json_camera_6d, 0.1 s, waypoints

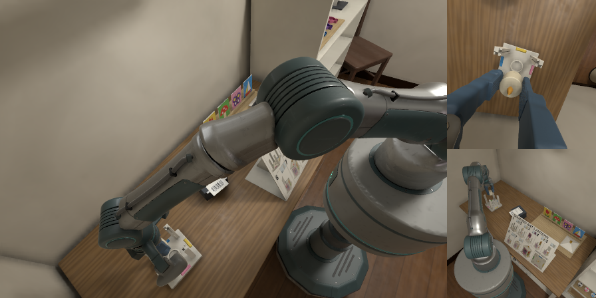R -171 286 599, 9 59 80, 72 52 -46, 36. Base. Camera 823, -9 -59 -80
{"arm": {"position": [-0.171, 0.286, 0.599], "rotation": [0.690, -0.618, 0.377, 0.718, 0.520, -0.463], "gripper": 0.036}, "base": [0.000, 0.000, 0.000]}

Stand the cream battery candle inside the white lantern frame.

{"arm": {"position": [-0.169, 0.309, 0.628], "rotation": [0.690, -0.618, 0.376, 0.718, 0.519, -0.464], "gripper": 0.026}, "base": [0.001, 0.001, 0.000]}
